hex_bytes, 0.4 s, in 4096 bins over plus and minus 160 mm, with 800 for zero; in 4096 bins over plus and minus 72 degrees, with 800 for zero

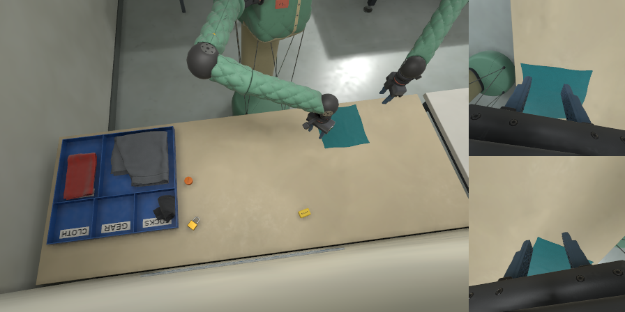R 359 1039 536, 7 100 -7, -70 9 71, 50. L 723 1045 735, -5 100 0, -1 0 -100, 50. Base. Camera 1237, -2 93 37, 100 2 0

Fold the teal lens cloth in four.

54E8BE94E7D97D29948C67208D69417F77D47A78C5800800800
